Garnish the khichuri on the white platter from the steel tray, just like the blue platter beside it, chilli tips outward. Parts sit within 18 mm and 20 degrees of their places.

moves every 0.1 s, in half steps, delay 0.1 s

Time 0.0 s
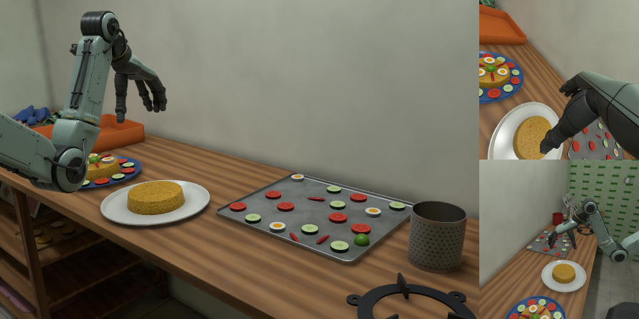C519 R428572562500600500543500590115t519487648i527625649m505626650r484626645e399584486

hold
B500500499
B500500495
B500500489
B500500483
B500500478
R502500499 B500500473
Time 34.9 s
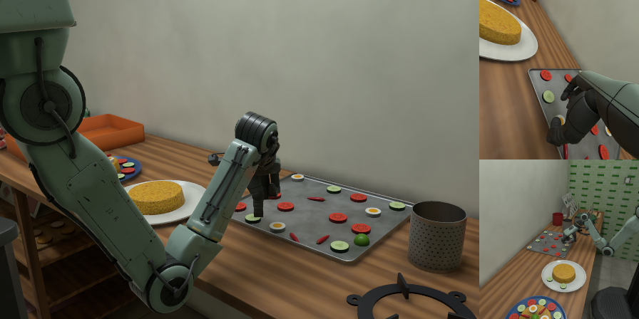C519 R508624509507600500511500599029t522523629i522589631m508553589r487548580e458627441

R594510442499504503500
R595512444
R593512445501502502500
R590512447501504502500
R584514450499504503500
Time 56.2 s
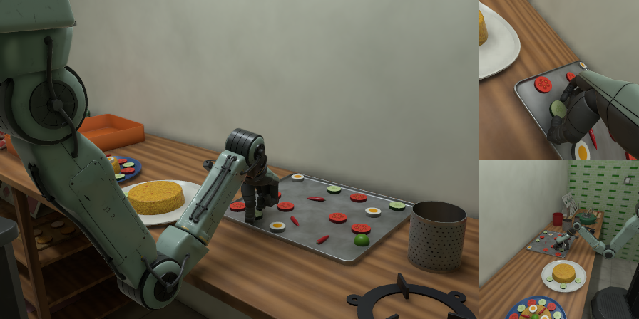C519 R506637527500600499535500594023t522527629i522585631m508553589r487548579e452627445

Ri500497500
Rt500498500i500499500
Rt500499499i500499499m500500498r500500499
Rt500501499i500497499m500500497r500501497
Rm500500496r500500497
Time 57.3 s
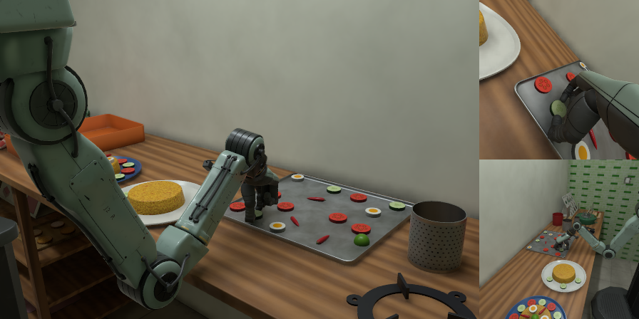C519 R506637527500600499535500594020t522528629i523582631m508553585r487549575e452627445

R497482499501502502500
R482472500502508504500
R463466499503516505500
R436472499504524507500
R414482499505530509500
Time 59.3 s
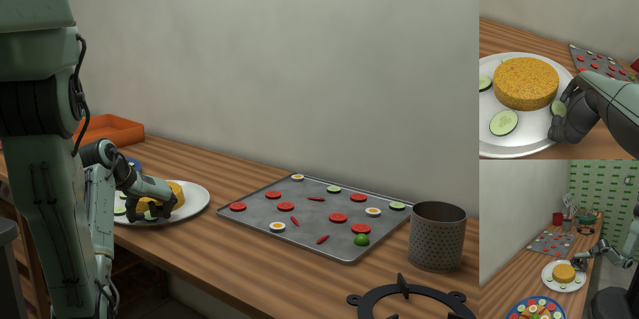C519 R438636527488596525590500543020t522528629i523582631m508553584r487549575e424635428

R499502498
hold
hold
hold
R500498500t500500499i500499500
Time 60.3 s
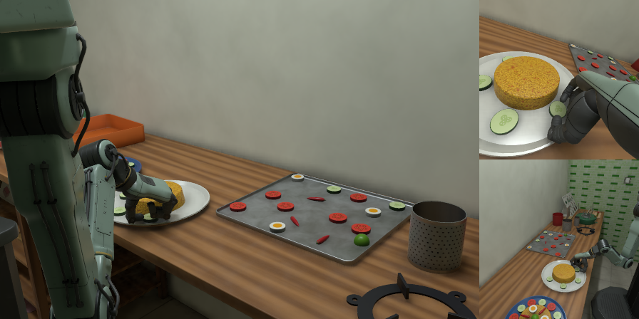C519 R438636527488596525590500543022t522527629i523583631m508553584r487549575e424635428

Rt500496500i499505500m500500504r500499503
Rt500498500r500499503
Ri500501500m500500502r500500502
R503494501
R505486502m500500501r500500501
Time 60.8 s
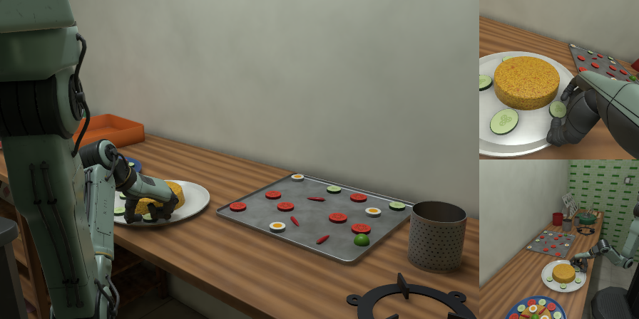C519 R438636527488596524590500543028t522523629i522589630m508552589r487548579e424635428

R521482505500502500500
R540482513497504499500
R565482521496504497500
R583486525495504496500
R595490527494506497500
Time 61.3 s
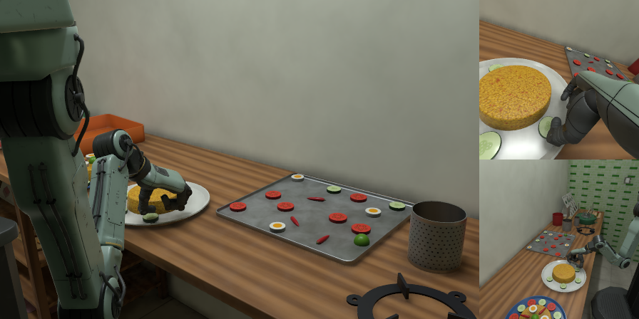C519 R449632530490597523591500541028t522523629i522589630m508553589r487548579e425634435

R601492529495506498500
R601492531496506497500
R603494530495508496500
R604494532495508496500
R604496532495506496500
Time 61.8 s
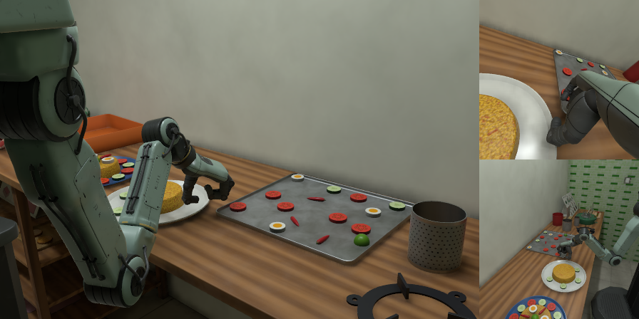C519 R477630538492598518593501536028t522523629i522589630m508553589r487548579e434630448

R604496532495506496500
R604496532495506496500
R601498531495506496500
R603498530495508496500
R604498532495508496500
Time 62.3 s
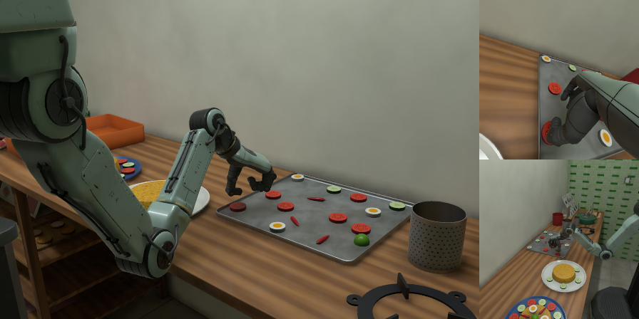C519 R506629547495599513595501531028t522523629i522589630m508553589r487548579e447622461

R604498532496506497500
R602500533496506497500
R602500533495506496500
R601500531495506496500
R599500530495506496500
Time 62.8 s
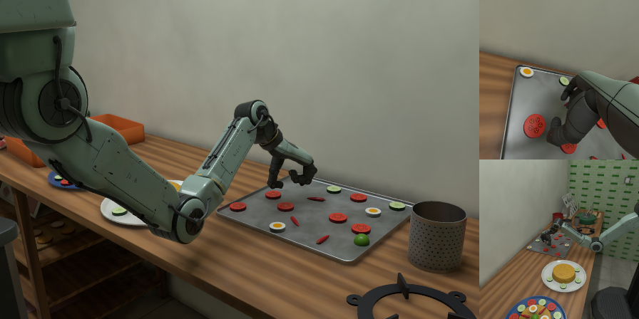C519 R535629555497600507597501525028t522523629i522589630m508553589r487548579e463609473

R592502529495506496500
R582502528496506497500
R573504523498506496500
R559506519498506496500
R549508517496506497500
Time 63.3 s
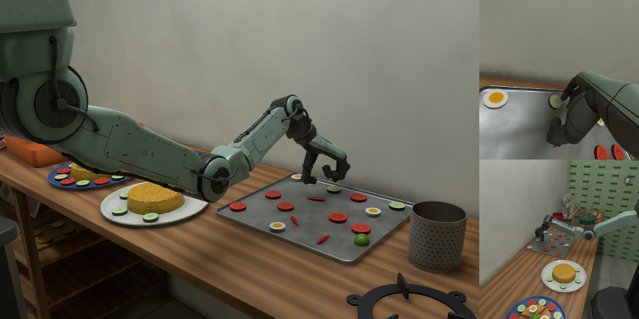C519 R558630561498600503598501520028t522523629i522589630m508553589r487548579e477590482

R532510515496504497500
R514512509498502496500
R502510504
hold
R498502501
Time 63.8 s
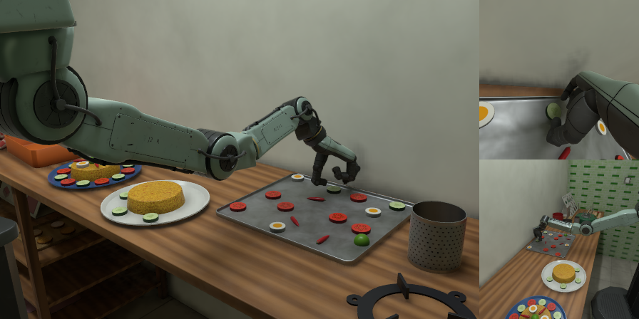C519 R564632563500600500599500517028t522523629i522589630m508553589r487548579e482580486

hold
hold
hold
R496512500500506500500
R491524500500510500500
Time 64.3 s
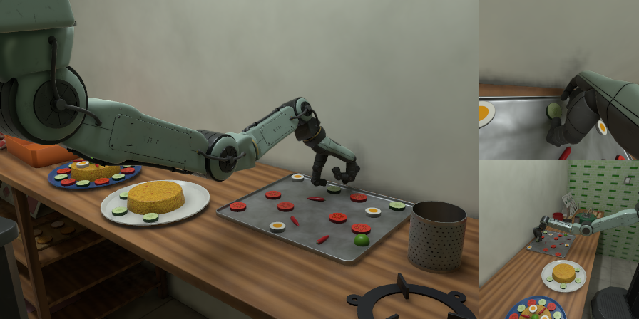C519 R564633563500600500599500516028t522523629i522589630m508553589r487548579e481580486

R494522501
R497512499
R497504499
R493502499
R487502497
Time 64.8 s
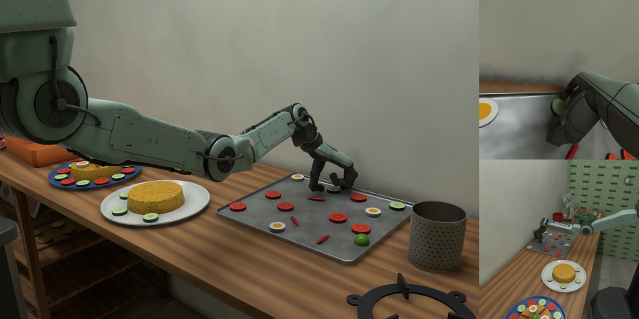C519 R563637563500600500599500513028t522523629i522589630m508553589r487548579e480581487

R483504498
R484502499
R488500499
R497498499
R504500500
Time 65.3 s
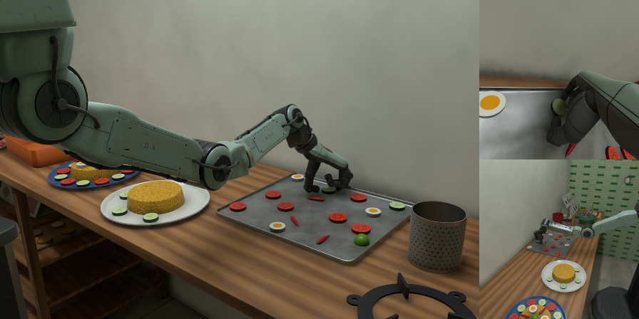C519 R559637563500600500599500513028t522523629i522589630m508553589r487548579e478585486

hold
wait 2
Rt500504500i500497500
Rt500505500i500495500
R501500502
Rt500504500i500495500
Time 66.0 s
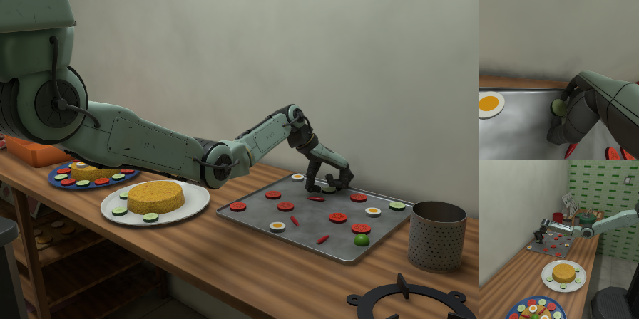C519 R560637563500600500599500513024t522526629i522586630m508553589r487548579e478584486

Ri500496500
Rt500501500
Rt500499499i500499499m500500499r500500499
Rm500500497r500500498
Rt501502499i501498499m500500496r500500497
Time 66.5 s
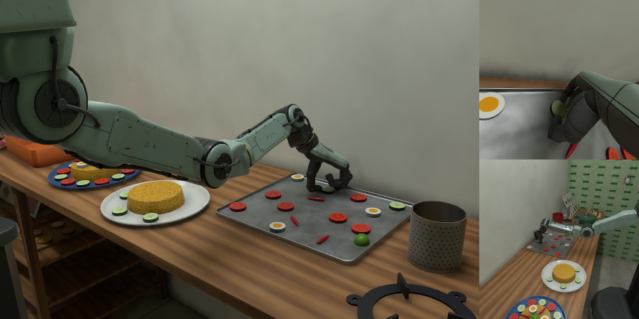C519 R560637563500600500599500513020t522528629i523582631m508553589r487548579e478584486

Ri500498500r500501497
Rm500500498
Rt500501500
Rm500500499r500500499
hold
